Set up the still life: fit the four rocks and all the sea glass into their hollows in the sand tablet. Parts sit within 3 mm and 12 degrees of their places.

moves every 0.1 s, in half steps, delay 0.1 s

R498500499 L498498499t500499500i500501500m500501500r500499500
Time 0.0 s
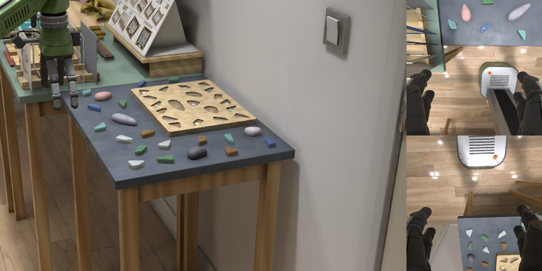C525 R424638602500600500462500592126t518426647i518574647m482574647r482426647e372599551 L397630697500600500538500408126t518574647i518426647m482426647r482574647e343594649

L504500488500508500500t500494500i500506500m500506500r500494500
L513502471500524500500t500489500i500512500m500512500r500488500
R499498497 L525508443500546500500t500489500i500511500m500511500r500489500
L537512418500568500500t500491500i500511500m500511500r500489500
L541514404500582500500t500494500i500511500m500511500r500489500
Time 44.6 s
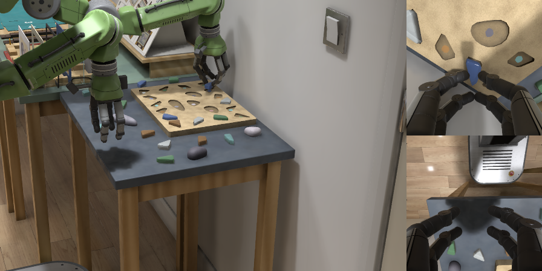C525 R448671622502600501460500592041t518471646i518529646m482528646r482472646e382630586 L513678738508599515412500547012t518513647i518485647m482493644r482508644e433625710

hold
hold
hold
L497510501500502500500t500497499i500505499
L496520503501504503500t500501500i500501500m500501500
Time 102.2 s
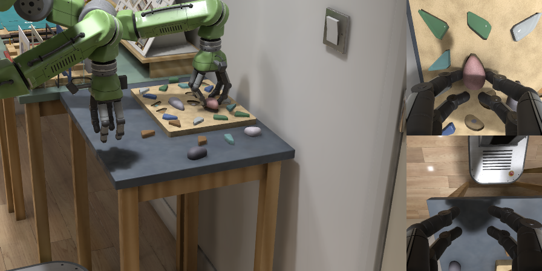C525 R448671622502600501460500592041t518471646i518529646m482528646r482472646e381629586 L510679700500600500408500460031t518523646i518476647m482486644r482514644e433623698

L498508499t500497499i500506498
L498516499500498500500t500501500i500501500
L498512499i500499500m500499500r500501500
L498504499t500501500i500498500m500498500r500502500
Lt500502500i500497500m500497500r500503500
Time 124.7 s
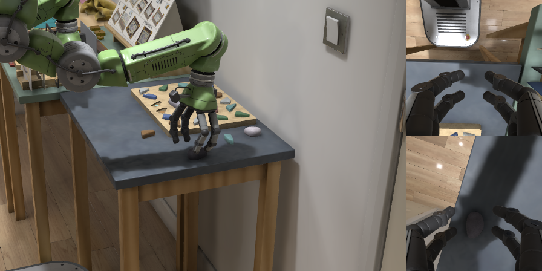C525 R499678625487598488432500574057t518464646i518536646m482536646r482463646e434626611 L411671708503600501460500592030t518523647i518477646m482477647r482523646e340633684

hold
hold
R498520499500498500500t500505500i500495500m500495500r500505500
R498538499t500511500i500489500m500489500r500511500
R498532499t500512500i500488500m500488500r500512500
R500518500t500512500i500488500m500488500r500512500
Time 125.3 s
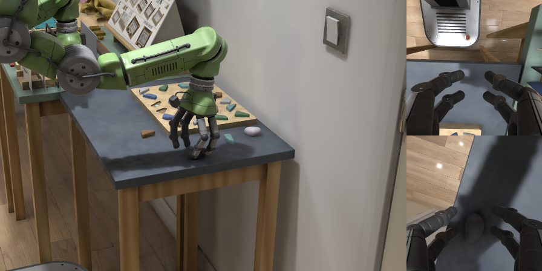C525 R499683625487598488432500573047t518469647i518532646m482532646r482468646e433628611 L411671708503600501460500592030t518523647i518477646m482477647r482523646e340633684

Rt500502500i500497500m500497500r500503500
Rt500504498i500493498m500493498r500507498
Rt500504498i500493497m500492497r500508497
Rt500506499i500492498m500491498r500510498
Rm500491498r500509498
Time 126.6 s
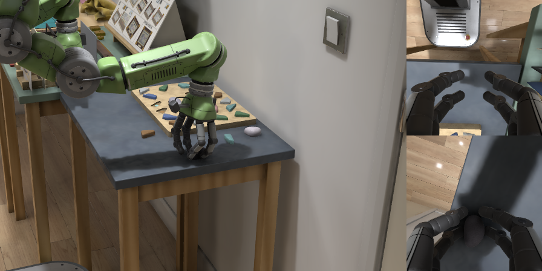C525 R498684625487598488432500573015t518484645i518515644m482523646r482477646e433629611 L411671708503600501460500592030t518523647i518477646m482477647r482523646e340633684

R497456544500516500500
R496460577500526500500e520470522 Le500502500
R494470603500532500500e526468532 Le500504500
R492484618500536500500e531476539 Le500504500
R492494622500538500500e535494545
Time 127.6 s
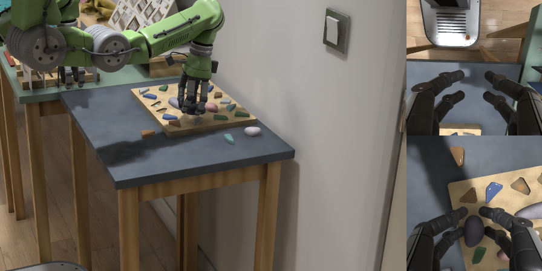C525 R496674675483598495478501598015t518484645i518515644m482523646r482477646e447621630 L411671708503600501460500592030t518523647i518477646m482477647r482523646e340633684

R495498622503536499500
R497500622504536497500
R495502622504538497500
R496508611503536499500
R496514597503532499500
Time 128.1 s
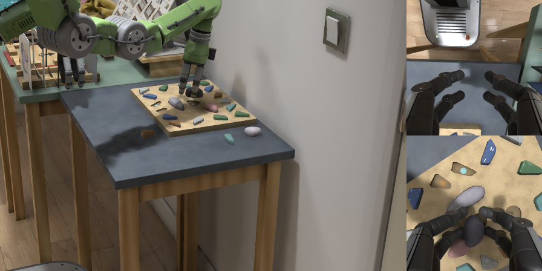C525 R495675709482598501513502599015t518484645i518515644m482523646r482477646e456619650 L411671708503600501460500592030t518523647i518477646m482477647r482523646e340633684

R498514569504524497500
R499512540504516497500
R500512518
R501510503
R501506498
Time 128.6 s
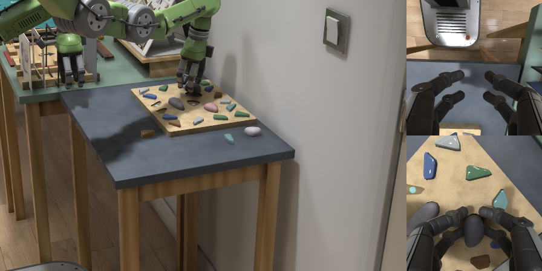C525 R494679726483598504532501595015t518484645i518515644m482523646r482477646e459614662 L411671708503600501460500592030t518523647i518477646m482477647r482523646e340633684

R501502498503500499500
hold
hold
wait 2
R500496496
R498496495
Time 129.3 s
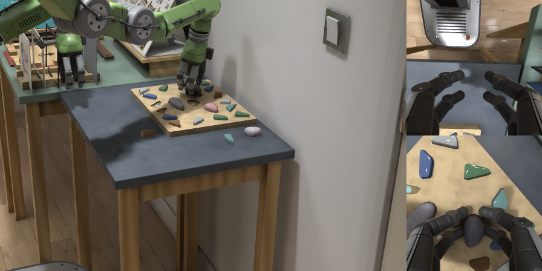C525 R495680726483598506532500595015t518484645i518515644m482523646r482477646e459615661 L411671708503600501460500592030t518523647i518477646m482477647r482523646e340633684

hold
R499496497
hold
hold
hold
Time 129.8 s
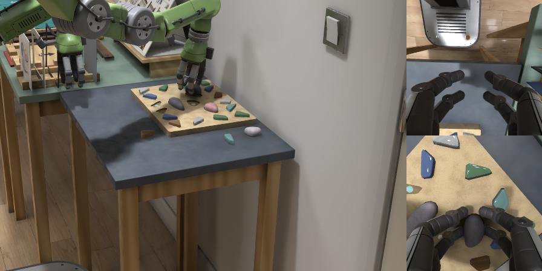C525 R495679726483598506532500595015t518484645i518515644m482523646r482477646e459615661 L411671708503600501460500592030t518523647i518477646m482477647r482523646e340633684

R501504498500502500500t500499500i500501500m500493498r500507498
R501510498t500495501i500506502m500498499r500503499
Rt500490501i500511502m500503500r500497500
Rt500490501i500512502m500505500r500495500
R499494497i500508501m500505500
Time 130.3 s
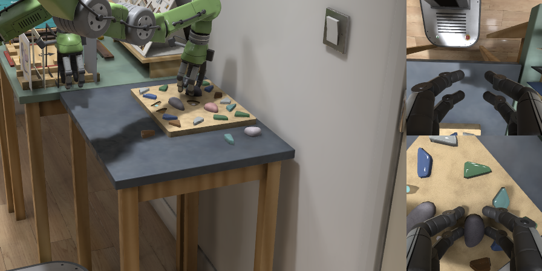C525 R495681726483598506533500595030t518476646i518522646m482524646r482475646e459615661 L411671708503600501460500592030t518523647i518477646m482477647r482523646e340633684

R499486497
R499476497m500501500
R499470497
R501474494500502500500
R505482482499508502500
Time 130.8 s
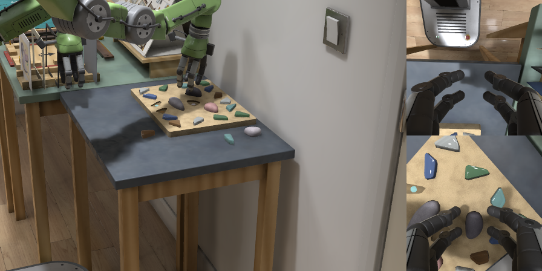C525 R495676726484598506533500594039t518472646i518528646m482528646r482472646e459614661 L411671708503600501460500592030t518523647i518477646m482477647r482523646e340633684

R514490456501518503500
R526494430503528504500
R533498407503534506500
R540498394503538506500
R540500390503538506500
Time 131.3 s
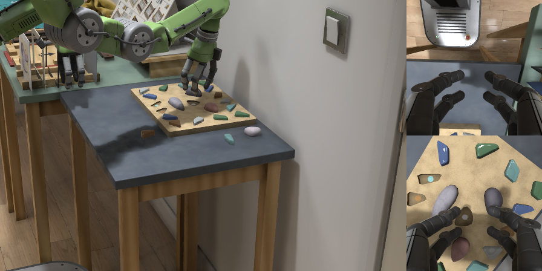C525 R501674709482598512554499584039t518472646i518528646m482528646r482472646e459622650 L411671708503600501460500592030t518523647i518477646m482477647r482523646e340633684

R540500390503540506500
R540500390505540507500
R542498389505538507500
R542500389504538505500
R540506390504540505500
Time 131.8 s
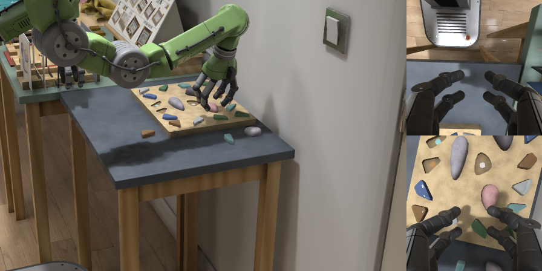C525 R513673679483596524581499558039t518472646i518528646m482528646r482472646e458631630 L411671708503600501460500592030t518523647i518477646m482477647r482523646e340633684

R537514400504538505500
R532522413504532502500
R524522438502524501500
R512518461502516501500
R505510482
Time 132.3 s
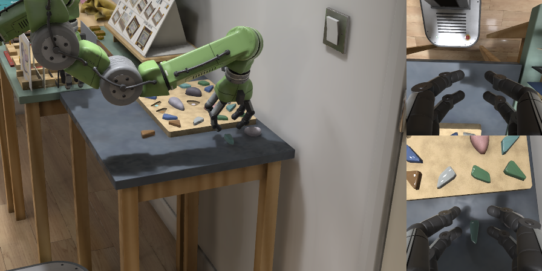C525 R522678657489594532595500532039t518472646i518528646m482528646r482472646e456636617 L411671708503600501460500592030t518523647i518477646m482477647r482523646e340633684

hold
hold
hold
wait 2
R497500501
R496500503
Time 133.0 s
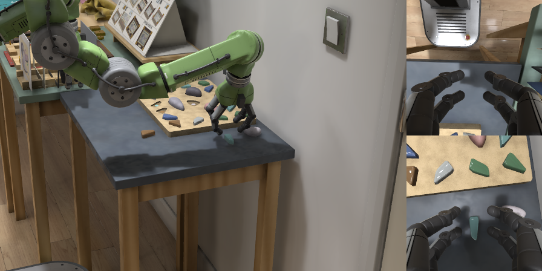C525 R522679655490594533595500530039t518472646i518528646m482528646r482472646e456637616 L411671708503600501460500592030t518523647i518477646m482477647r482523646e340633684

hold
hold
hold
R496514498t500505500i500495500m500495500r500505500
R496526498500502500500t500510500i500489500m500490500r500511500
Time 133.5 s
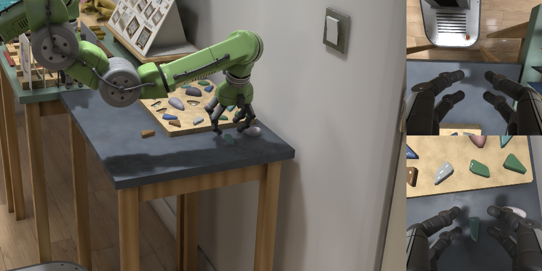C525 R522679656490594533595500530039t518472646i518528646m482528646r482472646e456637616 L411671708503600501460500592030t518523647i518477646m482477647r482523646e340633684

R498522499t500511500i500488500m500489500r500511500
R499510497t500511500i500488500m500489500r500511500
R498504499t500502500i500499500m500498500r500502500
Rt500504499i500494498m500494498r500507498
Rt500501500i500498500m500498500r500502500
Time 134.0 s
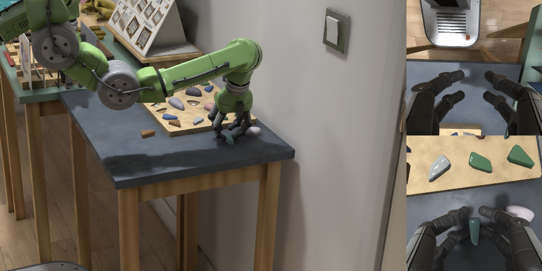C525 R522684655490594533596500530014t518485646i518515646m482516646r482484646e455638616 L411671708503600501460500592030t518523647i518477646m482477647r482523646e340633684

R498498499t500504501i500496501m500497501r500504501
Rt500501501i500500501m500501501r500499501
Rt500501499i500497498m500496498r500504498
Rt500503497i500494496m500492496r500508496
Rt500503498
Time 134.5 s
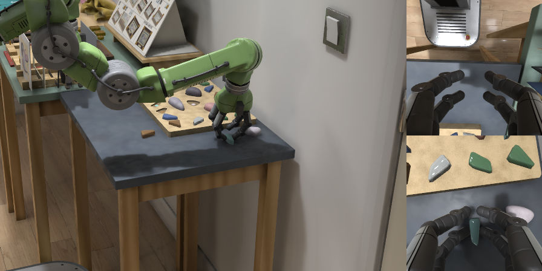C525 R522684655490594533596500530006t518489646i518510645m482515646r482486646e455638616 L411671708503600501460500592030t518523647i518477646m482477647r482523646e340633684

Rt500504499i500495498m500491497r500509497
R498496499i500497500
R498490499
R496480500500496500500t500501500
R478470507500480500500e500484504
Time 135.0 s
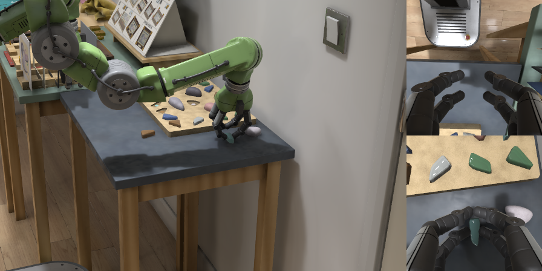C525 R522683655490594533595500530000t518492645i518506644m482514646r482487646e455638616 L411671708503600501460500592030t518523647i518477646m482477647r482523646e340633684

R457464513500462500500
R430468522500436500500
R408478533500416500500
R404486545499406502500
R406494550499404502500
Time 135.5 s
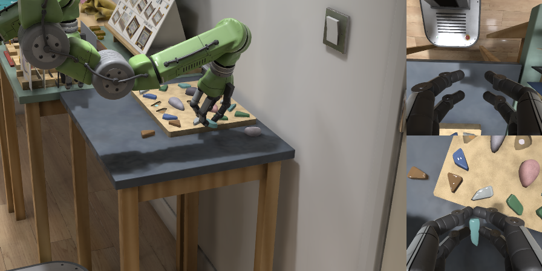C525 R505675661475594523566499575000t518492645i518506644m482514646r482487646e451633618 L411671708503600501460500592030t518523647i518477646m482477647r482523646e340632684

R410498555499402502500
R418500557499404502500
R426498563501404503500
R432498568502404501500
R443500574502404501500
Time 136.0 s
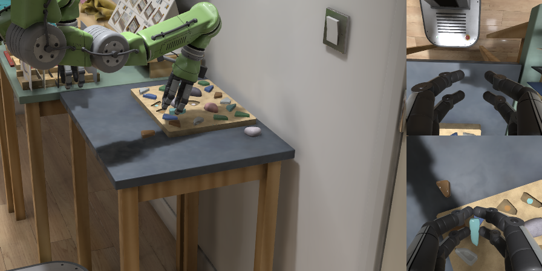C525 R482675677467594493480500598000t518492645i518506644m482514646r482487646e446621629 L411671708503600501460500592030t518523647i518477646m482477647r482523646e340632684

R450500578500406500500
R457502577500412500500
R467506571502420501500
R479506552502442501500e493472548 Le500502500
R488506532503466499500
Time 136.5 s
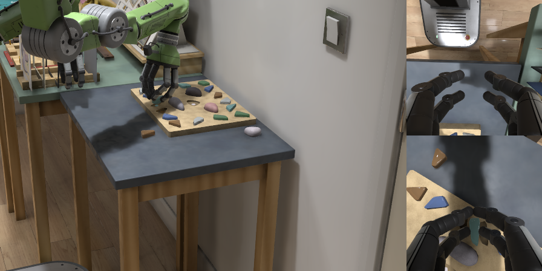C525 R471676697482594470414500551000t518492645i518506644m482514646r482487646e443613648 L411671708503600501460500592030t518523647i518477646m482477647r482523646e340632684

R493508512503484499500
R498510499
R502506496
hold
hold
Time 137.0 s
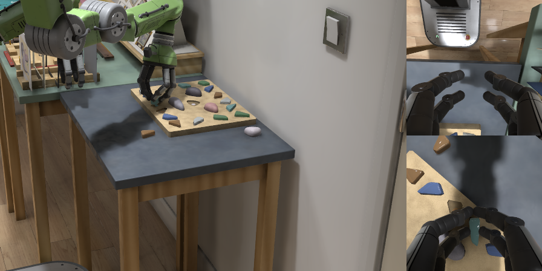C525 R471678699486594469409500542000t518492645i518506644m482514646r482487646e442611652 L411671708503600501460500592030t518523647i518477646m482477647r482523646e340633684

R498498499
hold
R498502499
R499506497
R499506497
R499504497
R498502499
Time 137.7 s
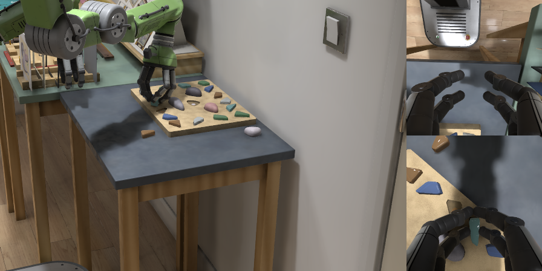C525 R471680700486594469409500542000t518492645i518506644m482514646r482487646e443612652 L411671708503600501460500592030t518523647i518477646m482477647r482523646e340633684

R498502499
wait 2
R499500497t500499500i500501500m500494498r500506498
R499498497t500490501i500510502m500503500r500497500
R499500497t500481502i500521503m500513501r500486501
Rt500480501i500523502m500516500r500483500
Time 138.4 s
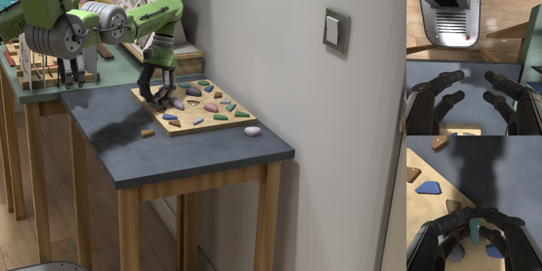C525 R470680700486594469409500542003t518489645i518508645m482515646r482486646e442612652 L411671708503600501460500592030t518523647i518477646m482477647r482523646e340633684

Rm500517500r500483500
Rm500513500r500486500
R499494497m500510500r500491500
R499486497r500494500
R499482497m500499500r500501500
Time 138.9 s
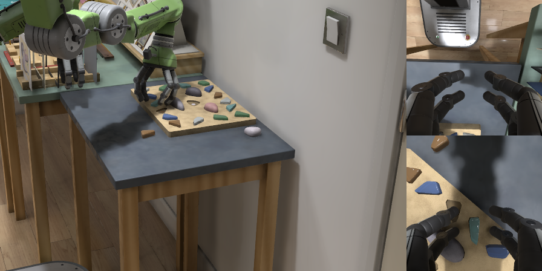C525 R470680700486594469409500542046t518469646i518531647m482534646r482466646e442612652 L411671708503600501460500592030t518523647i518477646m482477647r482523646e340633684

R499482493503502499500m500496500r500504500
R499486477510506494500m500495500r500505500
R498490456519510490500
R499492436527512487500
R498492427529514484500
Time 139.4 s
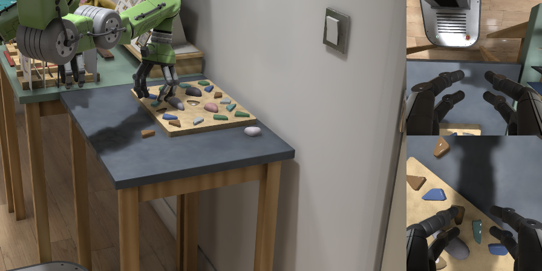C525 R470676695489597477411501546046t518469646i518531647m482532646r482468646e439614643 L411671708503600501460500592030t518523647i518477646m482477647r482523646e340633684

R497494419530516482500e441552385
R496498412533518481500e429554377 Le502504501
R496502405534520477500
R495510407534520475500
R493520415531518476500
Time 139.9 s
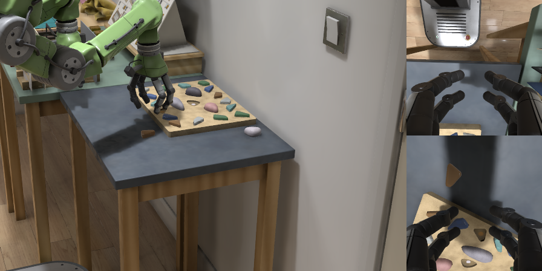C525 R471674674506599509420500559046t518469646i518531647m482531646r482469646e420628609 L411671708503600501460500592030t518523647i518477646m482477647r482523646e340633684

R495524436521514482500
R497520462513510489500
R499512484505504494500
hold
hold
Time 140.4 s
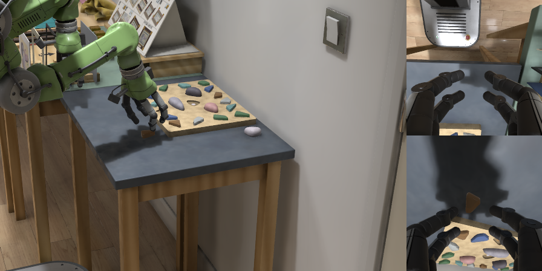C525 R470679660523594526427500568046t518469646i518531647m482531646r482469646e401632591 L411671708503600501460500592030t518523647i518477646m482477647r482523646e340633684

hold
hold
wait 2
R501502498
hold
hold
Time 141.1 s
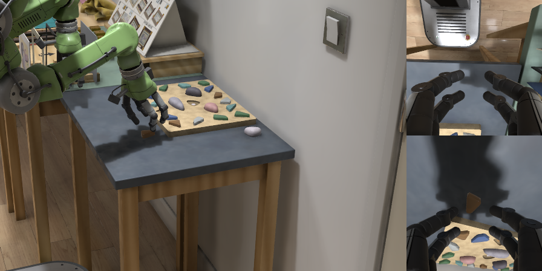C525 R470679660523594525427500568046t518469646i518531647m482531646r482469646e401632590 L411671708503600501460500592030t518523647i518477646m482477647r482523646e340633684

hold
R500516500t500505500i500494500m500495500r500505500
R501528503t500511500i500489500m500489500r500511500e500522500 Le500498500
R501524503t500512500i500488500m500489500r500511500e500524500 Le500496500
R500512500t500511500i500489500m500489500r500511500
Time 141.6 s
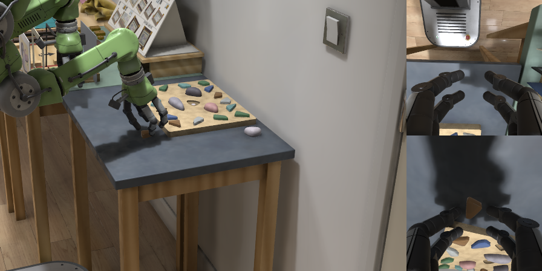C525 R470683660523594525427500568027t518479646i518522647m482523646r482477646e402635591 L411671708503600501460500592030t518523647i518477646m482477647r482523646e340633684

R500504500t500502499i500495498m500496499r500504499
Rt500505498i500491497m500493498r500507498
hold
Rm500495499r500505499
Rt500506498r500503499
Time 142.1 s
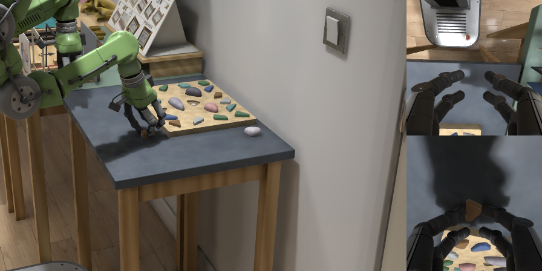C525 R470684660523594525427500568021t518481646i518518646m482514645r482486645e401635590 L411671708503600501460500592030t518523647i518477646m482477647r482523646e340633684

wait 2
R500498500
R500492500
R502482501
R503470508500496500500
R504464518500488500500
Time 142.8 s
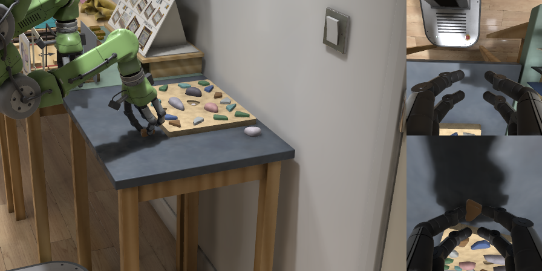C525 R470682660523594525427500568021t518482646i518519646m482512644r482488644e402635591 L411671708503600501460500592030t518523647i518477646m482477647r482523646e340633684

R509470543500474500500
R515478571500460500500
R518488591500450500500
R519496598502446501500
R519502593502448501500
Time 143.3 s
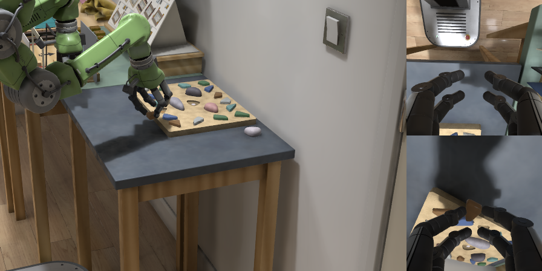C525 R473675675515594530410500544021t518482646i518519646m482512644r482488644e413635601 L411671708503600501460500592030t518523647i518477646m482477647r482523646e340633684

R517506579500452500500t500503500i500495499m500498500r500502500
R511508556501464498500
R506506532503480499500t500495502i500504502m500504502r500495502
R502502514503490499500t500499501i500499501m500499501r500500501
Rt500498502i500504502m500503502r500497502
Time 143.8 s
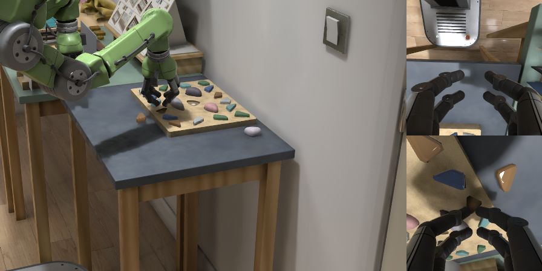C525 R476677694502594534400500508008t518487645i518511644m482512645r482488644e425635615 L411671708503600501460500592030t518523647i518477646m482477647r482523646e340633684

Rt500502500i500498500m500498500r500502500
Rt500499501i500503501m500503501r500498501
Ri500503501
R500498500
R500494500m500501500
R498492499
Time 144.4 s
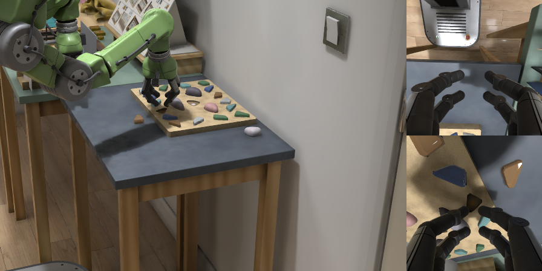C525 R476677694502594534400500506013t518485647i518514647m482515647r482486646e426635616 L411671708503600501460500592030t518523647i518477646m482477647r482523646e340633684

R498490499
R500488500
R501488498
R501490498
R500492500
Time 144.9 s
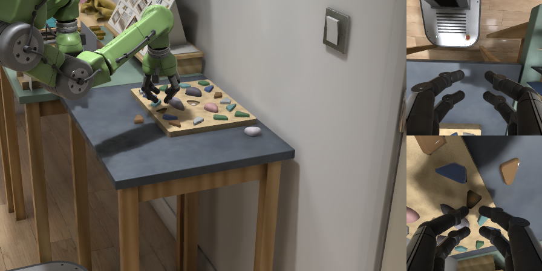C525 R476674694502594535400500506014t518485647i518515647m482515647r482485646e426634616 L411671708503600501460500592030t518523647i518477646m482477647r482523646e340633684

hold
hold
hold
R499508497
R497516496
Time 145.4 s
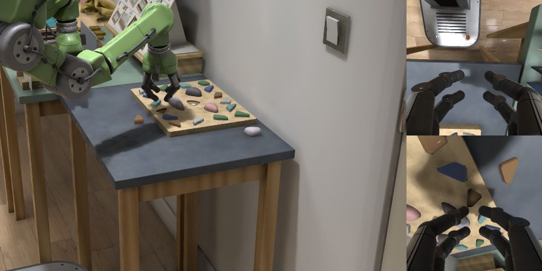C525 R476673694502594535400500506014t518485647i518515647m482515647r482485646e426634616 L411671708503600501460500592030t518523647i518477646m482477647r482523646e340633684

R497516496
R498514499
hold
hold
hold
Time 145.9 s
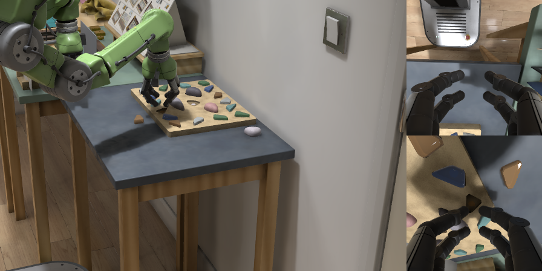C525 R476677694502594534400500506014t518485647i518515647m482515647r482485646e425635615 L411671708503600501460500592030t518523647i518477646m482477647r482523646e340633684

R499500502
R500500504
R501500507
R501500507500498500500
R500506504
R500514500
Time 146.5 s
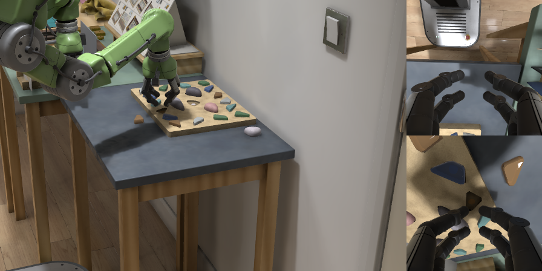C525 R476677695502594534400500506014t518485647i518515647m482515647r482485646e426635617 L411671708503600501460500592030t518523647i518477646m482477647r482523646e340633684

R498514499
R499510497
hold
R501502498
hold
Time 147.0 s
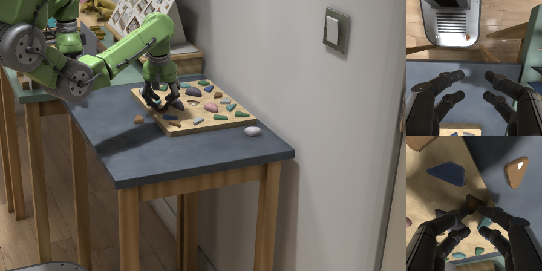C525 R476680696502594535400500505014t518485647i518515647m482515647r482485646e426636616 L411671708503600501460500592030t518523647i518477646m482477647r482523646e340633684

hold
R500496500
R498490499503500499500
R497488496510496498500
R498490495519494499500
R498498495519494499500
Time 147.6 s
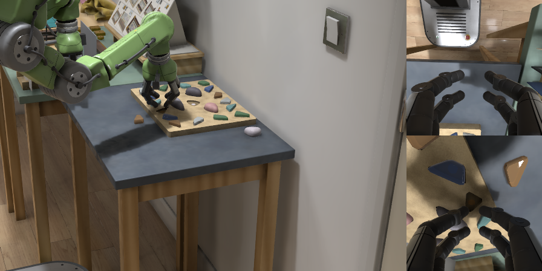C525 R476678695502592539400501504014t518485647i518515647m482515647r482485646e425636615 L411671708503600501460500592030t518523647i518477646m482477647r482523646e340633684

R497502496516494499500
R497506496
R498508499
R500508500
R500504500
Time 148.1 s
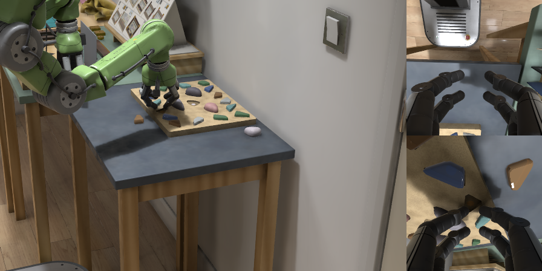C525 R475679695501588548400501500014t518485647i518515647m482515647r482485646e422641611 L411671708503600501460500592030t518523647i518477646m482477647r482523646e340633684

hold
Re501526503
Re501526503
Re499518502
Re500512500 Le500498500
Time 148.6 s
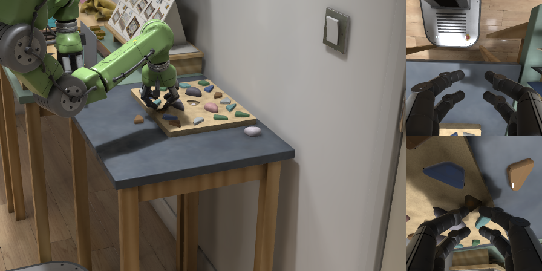C525 R476679695501588548400501501014t518485647i518515647m482515647r482485646e423643612 L411671708503600501460500592030t518523647i518477646m482477647r482523646e340633684

Rt500500499
hold
Rt500498500i500503500m500503500r500497500
Rt500492500i500509500m500508500r500491500
Rt500487500i500517500m500513500r500486500
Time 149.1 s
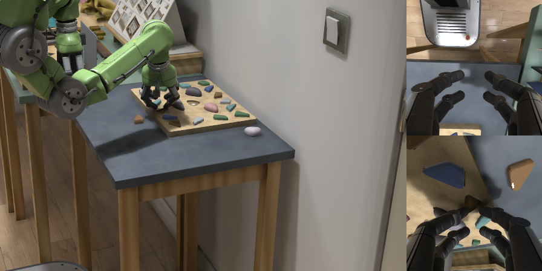C525 R476679695501588548400501501016t518484646i518515646m482516647r482484646e423644612 L411671708503600501460500592030t518523647i518477646m482477647r482523646e340632684

Rt500482500i500525500m500517500r500483500
Rt500484500i500526499m500515500r500486500
R498502499t500492500i500522499r500491500
R500500500i500507500
R500494500i500495501
